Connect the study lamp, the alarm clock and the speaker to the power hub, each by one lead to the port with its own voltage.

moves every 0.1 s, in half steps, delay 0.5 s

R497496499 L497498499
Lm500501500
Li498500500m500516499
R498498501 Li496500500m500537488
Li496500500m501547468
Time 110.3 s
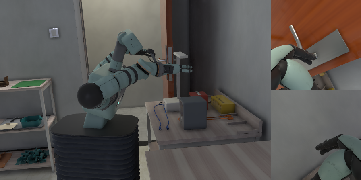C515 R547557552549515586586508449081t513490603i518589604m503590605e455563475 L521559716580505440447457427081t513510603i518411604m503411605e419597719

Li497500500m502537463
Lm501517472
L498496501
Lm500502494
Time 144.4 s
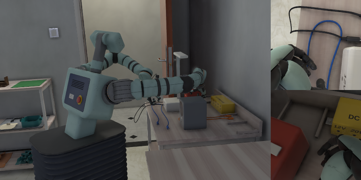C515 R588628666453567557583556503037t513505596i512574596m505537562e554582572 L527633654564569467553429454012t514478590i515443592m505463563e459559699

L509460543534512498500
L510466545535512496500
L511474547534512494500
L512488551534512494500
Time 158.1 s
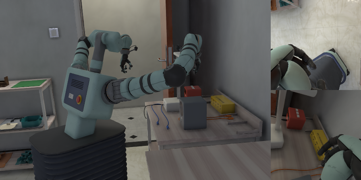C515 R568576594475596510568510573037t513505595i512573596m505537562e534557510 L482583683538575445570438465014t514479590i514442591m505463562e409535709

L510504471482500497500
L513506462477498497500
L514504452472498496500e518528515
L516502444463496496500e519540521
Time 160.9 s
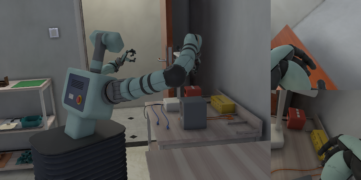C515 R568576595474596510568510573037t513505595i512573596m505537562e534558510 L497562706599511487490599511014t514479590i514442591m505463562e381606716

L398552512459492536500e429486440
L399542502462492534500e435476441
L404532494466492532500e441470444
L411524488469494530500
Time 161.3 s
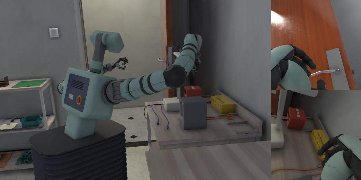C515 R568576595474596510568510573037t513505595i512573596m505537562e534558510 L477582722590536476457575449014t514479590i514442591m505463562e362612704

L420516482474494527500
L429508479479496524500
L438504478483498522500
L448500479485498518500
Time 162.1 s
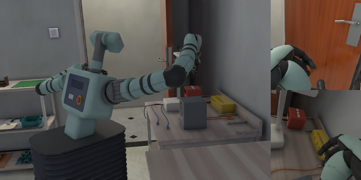C515 R568576595474596510568510573037t513505595i512573596m505537562e534558510 L436599721572557461444514418014t514479590i514442591m505463562e335603679

L495496496499500503500
hold
hold
hold
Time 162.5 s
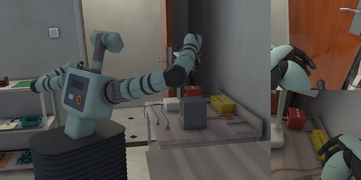C515 R568576595474596510568510573037t513505595i512573596m505537562e535558510 L427600717566561457446500416014t514479590i514442591m505463562e331597672

hold
hold
hold
hold
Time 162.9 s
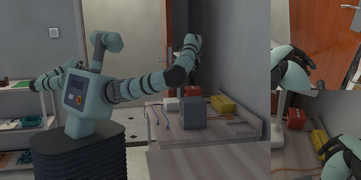C515 R568576595474596510568510573037t513505595i512573596m505537562e535558510 L425599717564562456445497416014t514479590i514442591m505463562e330595671

B500499498
B499498493
B498497486
B498495478
B498493470
B497491463
B496489457
B495487451
B494486444
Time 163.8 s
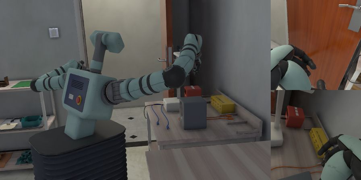C515 R568576591475596511569510571037t513505595i512573596m505537562e533558507 L429600716563562454444497418014t514479590i514442591m505463562e332595672

B494485439
L499496498 B493484434
B493483430
B493483426
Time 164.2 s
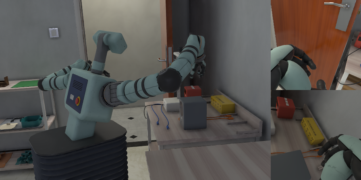C515 R570576570476596513577510563037t513505595i512573596m505537562e525558490 L445600710558562448435497424014t514479590i514442591m505463562e344595677

B492482423
B491481420
B491480419
B492480418
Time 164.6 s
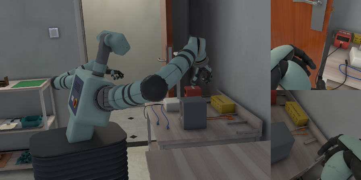C515 R567576535479596518587510548037t513505595i512573596m505537562e508558465 L470600695547562438422497438014t514479590i514442591m505463562e365595682

B492480418
B492480419
B492481420
B491481421
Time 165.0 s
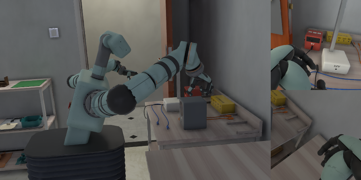C515 R556576498483596522595510529037t513505595i512573596m505537562e480558438 L494600675534562429411497455014t514479590i514442591m505463562e392595683

B492481424
B493482428
B493484432
B493485436
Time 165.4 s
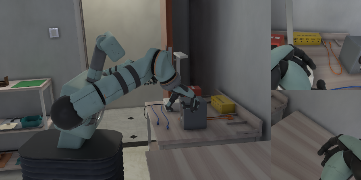C515 R533576456489596525599510504037t513505595i512573596m505537562e445558417 L517599643515562423402497479014t514479590i514442591m505463562e421595677

B494486441
B495487447
B495488453
B496490459
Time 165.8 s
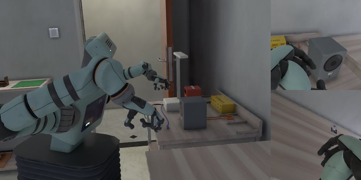C515 R497576420496596527597510478037t513505595i512573596m505537562e407558407 L531599604494562422400497505014t514479590i514442591m505463562e445595664

B497492466
B498494474
B498495481
B499497488
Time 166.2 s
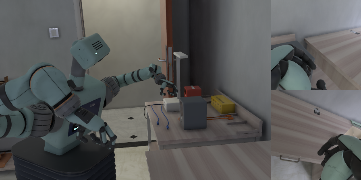C515 R471576403501596528592510462037t513505595i512573596m505537562e377558405 L535599580481562424402497521014t514479590i514442591m505463562e461595651

hold
hold
L501504502
L499526491t500499500i500501500
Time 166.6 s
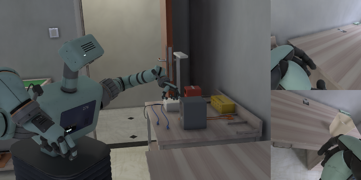C515 R450576393504596527587510451037t513505595i512573596m505537562e360558406 L535599560472563427406497534014t514479590i514442591m505463562e470595642

L498552485t500495499i500504499m500500499
L498568513500494500500t500499500i500501500m500501500
L497572550499488498500t500496499i500504499m500500499
L491558580499480498500t500501501i500499501m500500501
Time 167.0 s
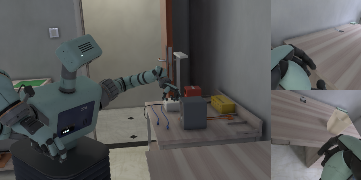C515 R446576392505596527585510449037t513505595i512573596m505537562e356558407 L535599557470562428407497536014t514479590i514442591m505463562e471595640

L489544595501472497500
L489538599501470497500
L490538597499470498500
L492544581500472500500
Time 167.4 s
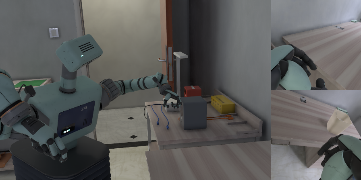C515 R446576392505596527586510449037t513505595i512573596m505537562e357558407 L536610556471562427406497534010t514477590i514444591m505464562e469601640

L492548558502476499500
L495544524502484499500
L498536497500490500500
L499518491
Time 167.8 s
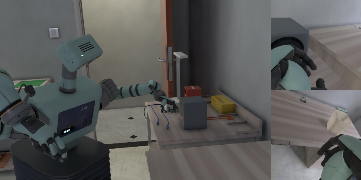C515 R446576392505596527586510449037t513505595i512573596m505537562e356558407 L534622575487562422401499516011t514477591i514443592m505464563e449609637

L499504498
L498498501
hold
L499498498e501508497
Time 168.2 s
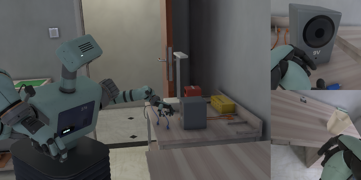C515 R446576392505596527586510449037t513505595i512573596m505537562e357558406 L534632588502561421400500498012t514478591i514443592m505464563e437615632

L499508487
L501518474
L501522467
L499522468
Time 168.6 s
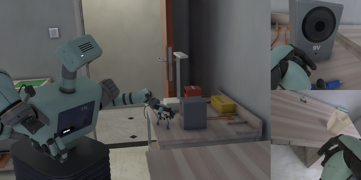C515 R446576392505596527586510449037t513505595i512573596m505537562e357558407 L534635587503561421400500496012t514478591i514443592m505464563e437617631

L498522478
L500522488
L501518497
L498512501
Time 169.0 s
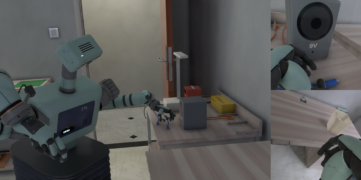C515 R446576392505596527586510449037t513505595i512573596m505537562e357558406 L534637584503561421400500496012t514478591i514443592m505464563e437620630

L498506501
hold
Lt500495500i500505500
hold
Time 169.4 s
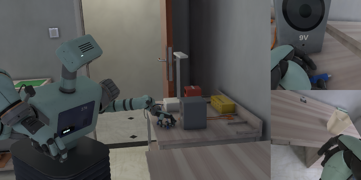C515 R446576392505596527586510449037t513505595i512573596m505537562e357558407 L534643578503561421400500496012t514478591i514443592m505464563e438624628

Lt499497500i500505500
Lt499502499i500505500
Li500505500
Li500505500
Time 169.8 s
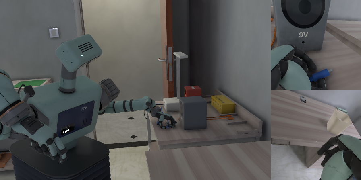C515 R446576392505596527586510449037t513505595i512573596m505537562e357558407 L534644578503562421400500496012t515477591i515443592m505463563e438624627

Li501505500
Li501505500
Li501505500
Li500503500
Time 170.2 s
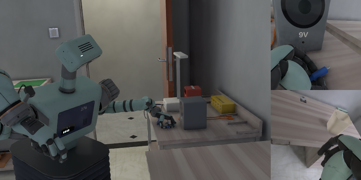C515 R446576392505596527586510449037t513505595i512573596m505537562e357558406 L534644578503562421400500496007t515475591i515448592m505463563e438624627

Lt500496500i500503498m500500499
Lt500492498i501506496m500500497
Lt501489496i502509494
hold
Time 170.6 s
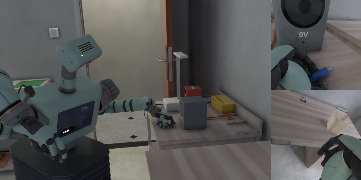C515 R446576392505596527586510449037t513505595i512573596m505537562e357558406 L534644578504562421400501496006t515477590i516453592m505464563e438624627

Lt501490496i502510494m501500497
hold
hold
Lm500500497
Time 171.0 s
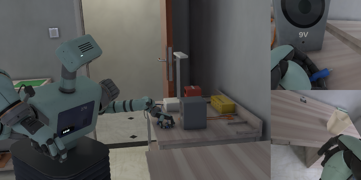C515 R446576392505596527586510449037t513505595i512573596m505537562e357558406 L534644578503562421400501496004t515476590i516455592m505463562e438624627

hold
L498500501t501489495i502511493
L498492501m500500497
L498482501
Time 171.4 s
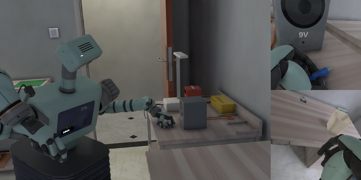C515 R446576392505596527586510449037t513505595i512573596m505537562e357558406 L534644578504562421400501496003t515474590i516456592m505462560e438625627

L498470501t501490496i502510494m500500498
L497458511t500494498i501507497m500500498
L496444528t500495498i501506497m500500498e501468518
L499436542500496500500m500500498e497464518
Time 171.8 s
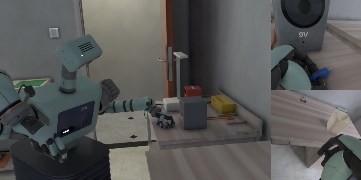C515 R446576392505596527586510449037t513505595i512573596m505537562e357558406 L534644578503562421400500496003t515474590i516456592m505462558e438624627

L502432550501490497500t500494498i501508496
L505436551504482495500t501493497i502509495m500501498
L509450546508472493500t501492496i502510494
L515462545509466492500t501490496
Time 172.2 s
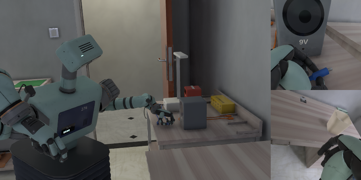C515 R446576392505596527586510449037t513505595i512573596m505537562e357558407 L534638579503562421400500496003t515474590i516455592m505462556e438620630

L522470545509466492500t501489495i502511492
L528478546509466495500i502512492
L530484547509464495500t502489495e511500503
L534490545511464496500e520514502
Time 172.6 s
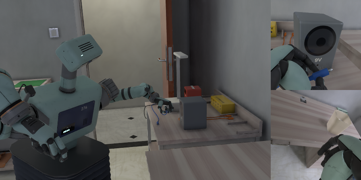C515 R446576392505596527586510449037t513505595i512573596m505537562e357558407 L535624589510563423401501488003t515474591i515455593m505462554e436611634

L537494543512464497500e528520504
L537496543512464497500
L539496542512464497500
L539498542512464497500
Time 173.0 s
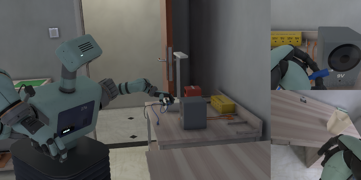C515 R446576392505596527586510449037t513505595i512573596m505537562e357558407 L540618599531567433407507464002t514473590i517455592m505462552e434605635

L541500541513464499500
L541502541513462499500
L541504541512462500500
L541504541513464502500
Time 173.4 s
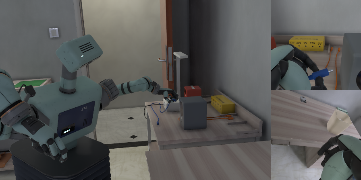C515 R446576392505596527586510449037t513505595i512573596m505537562e357558406 L549617609548571450420513442002t514473590i516456592m505462552e439608636

L541506541514464504500
L541506541514464504500
L542508540512464505500
L542510540510464506500
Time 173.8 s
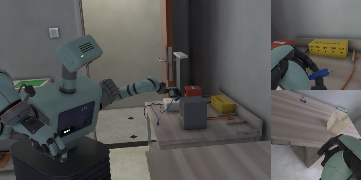C515 R446576392505596527586510449037t513505595i512573596m505537562e357558406 L557617617559574468435519426002t514473590i516456592m505462552e450613636

L541510538511464507500
L541512538511464507500
L541512538511464507500
L544514543511468507500e572492476
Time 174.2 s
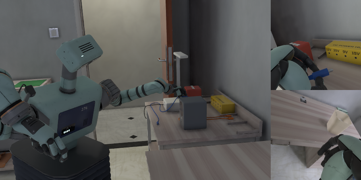C515 R446576392505596527586510449037t513505595i512573596m505537562e357558407 L568619629563577495460527412002t514473590i516456592m505462552e464616635

L552520553508476505500e566478482
L559526560505484504500e560472483
L567530565e558466484
L566534561e556466481
